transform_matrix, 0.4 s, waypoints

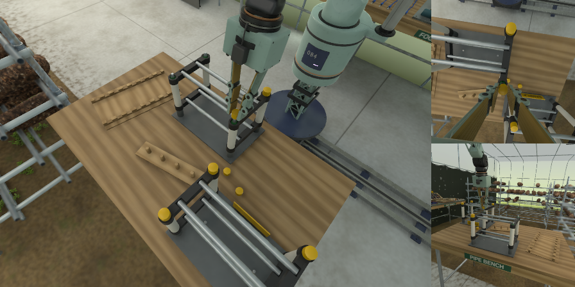R 891 66 286, 18 1 -98, 0 100 1, 26. Camera 1248 312 777, -39 -36 -85, -69 72 1
matrix: -0.984 -0.003 0.178 0.891 -0.001 1.000 0.013 0.066 -0.178 0.013 -0.984 0.286; gripper: 0.026

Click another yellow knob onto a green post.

matrix: -0.985 -0.002 0.174 0.891 -0.002 1.000 -0.003 0.065 -0.173 -0.004 -0.985 0.281; gripper: 0.000
